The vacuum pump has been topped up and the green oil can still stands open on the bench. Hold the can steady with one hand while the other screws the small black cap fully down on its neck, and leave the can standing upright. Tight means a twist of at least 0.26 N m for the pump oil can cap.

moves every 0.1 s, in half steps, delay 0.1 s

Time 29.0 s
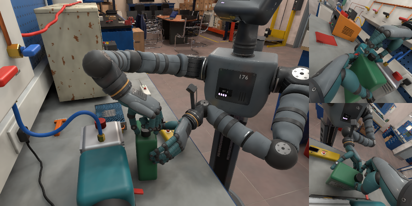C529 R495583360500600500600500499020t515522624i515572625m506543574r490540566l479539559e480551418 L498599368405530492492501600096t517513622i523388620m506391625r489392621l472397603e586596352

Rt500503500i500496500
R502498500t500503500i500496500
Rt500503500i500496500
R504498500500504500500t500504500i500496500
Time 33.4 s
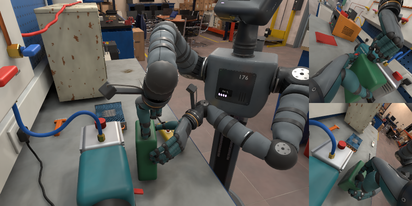C529 R493583361498600499476500597010t516528624i515563625m507545563r490543555l478542550e510526401 L498599368405530492492501600096t517513622i523388620m506391625r489391621l472397603e586596352

R512498501502498496500t501500500i500499500
R514498502t500499500i500501500
R512500501500496496500t499498500i500501500
R510500501500486498500t499498500i500502500
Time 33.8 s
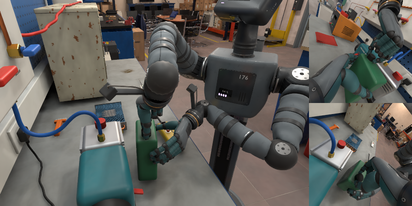C529 R494583361499600500476500597013t517526624i515564626m507545563r490543555l478542550e510527400 L498599368405530492492501600096t517513622i523388620m506391625r489391621l472397603e586596352

R506500501500470500500t499498500i500501500e491498509
R504498500500448500500t499494500i500508499m500500503r500498504l500498503e477494519
R502500500500424500500t499495500i500509499m500500506l500499503
R500500500500410500500i500507499r500498507l501498506
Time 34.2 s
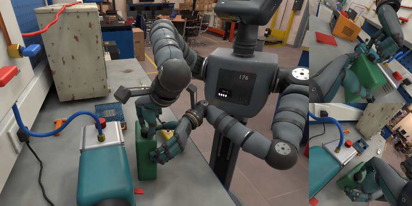C529 R495583361500600500446500584020t516522624i515570625m507544564r490542557l478541552e507525403 L498599368405530492492501600096t517513622i523388620m506391625r489391621l472397603e586596352

R502498502500406500500i500502500m500500506r500500504l501499503
R502498502500406500500m500499505r500500503
R502498502500406500500m500499505r500500502l501499503e466486560
R502500500500406500500r500500502
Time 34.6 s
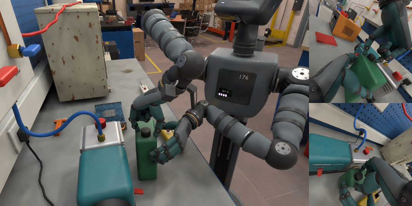C529 R495583361500600500404500527024t515520624i515574625m507544572r490541562l478540556e502520414 L498599368405530492492501600096t517513622i523388620m506391625r489391621l472397603e586596352

R504500500500406500500r500500502e438520565
R502500502500418500500r500500502l500500502
R500500502500438500500
R502500500500460500500r500499501
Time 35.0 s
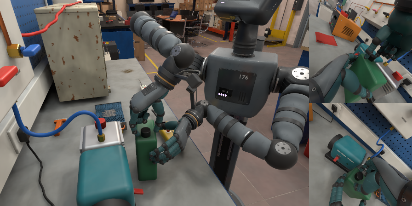C529 R495583361500600500408500462024t515520624i515574625m507543574r490541565l479539559e490522429 L498599368405530492492501600096t517513622i523388620m506391625r489391621l472397603e586596352

Rr500499501
R502500500500498500500
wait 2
Rt500504500i500496500
R502498502
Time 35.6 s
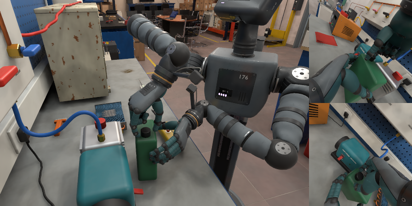C529 R495583360500600500413500451024t515520624i515574625m507543574r490540566l479539560e487524433 L498599368405530492492501600096t517513622i523388620m506391625r489391621l472397603e586596352

Rt500504500
Rt500503500i500497500
R500500500t500503500i500497500
Rt500503500i500497500
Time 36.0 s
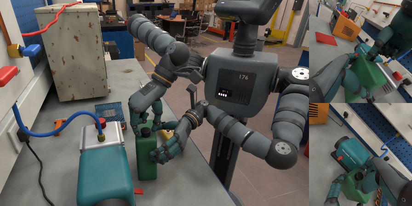C529 R495583361500600500413500451017t515524624i515570625m507543574r490540566l479539560e487524433 L498599368405530492492501600096t517513622i523388620m506391625r489391621l472397603e586596352

Rt500503500i500497500 Lt493484502i499513505
Rt500503500i500497500
Rt500503500i500497500
Rt500503500i500501500
Rt500501500
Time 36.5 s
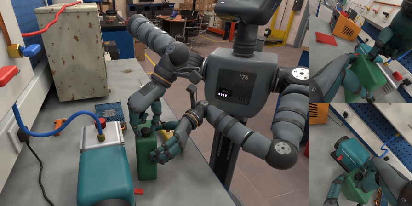C529 R494583361500600500413500451012t516528624i515567625m507543574r490540566l479539560e487524433 L498599368405530492492501600096t517513622i523387620m506391625r489391621l472397603e586596352

Rt500509498i501490498m500500499r500500499l500500499
Rt502520493i503479493m500500497r500500497l500500497
Rt503528489i505471489l501500497
Rm500500497r500500497
Ri500473489m500500497r500500497l501501497
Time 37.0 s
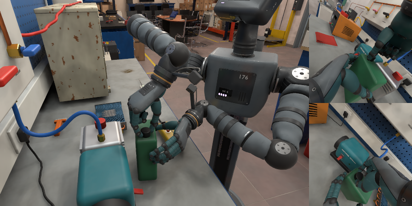C529 R494583361500600500413500451007t513531623i526564625m507543571r490540563l479539557e487525433 L498599368405530492492501600096t517513622i523387620m506391625r489391621l472397603e586596352

R504498498500500500500t510526490i489477489m500500497
Rt515525490i488477489m500500497r500500497
Rt518525490i490476488m500500497r500500497l500500498
Rt519526489i496474488m500500497l500500498
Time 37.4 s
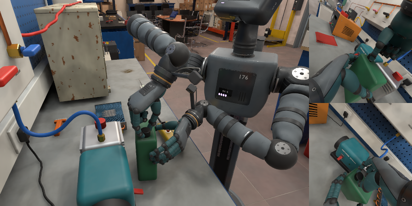C529 R494583360500600500413500451007t509532623i522564625m507544568r490540560l479540555e487524433 L498599368405530492492501600096t517513622i523387620m506391625r489392621l472397603e586596352

Ri501474489m500500497r500501497l500500498
Rt504528488i505475490m500500497l500501498
Rt498526489m500501498
Rt496526490i500473489r500501499
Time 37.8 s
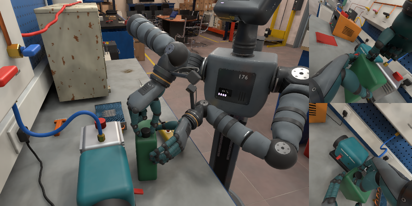C529 R494583362500600501412500452008t525531624i519565625m507544565r490541557l479540552e487525434 L498599368405530491491501600096t517513622i523387620m506391625r489391621l472397603e586596352

R502500500500500500500
hold
Rt501527489i498472487m500501499r499501499l500501499
hold
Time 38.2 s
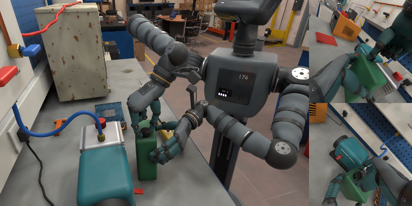C529 R494583361500600501412500452009t519531624i523565626m507544563r490542557l479541551e487525434 L498599368405530492492501600096t517513622i523387620m506391625r489392621l472397603e586596352

R504500500t503521493i497477491
R504500498t501507498i500492498m500499500r501500500l500499500
R506498497498500500500t500499500i503500500m500499501r501499501l500499501
Rt500499500i504501500
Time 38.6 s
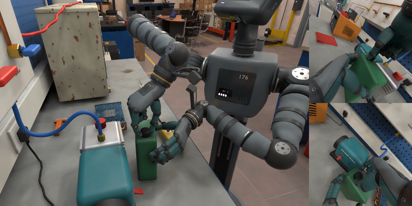C529 R494583361500600501412500452010t519530624i519565625m507545563r490542556l478542551e487525433 L498599368405530492491501600096t517513622i523387620m506391625r489392621l472397603e586596352

Rt501498500i503501500
Rt501498500i502502500
Rt500492500i500506500m500500503r500500502l501500501
Rt497490500i496511500m500500506r500498503l501499504
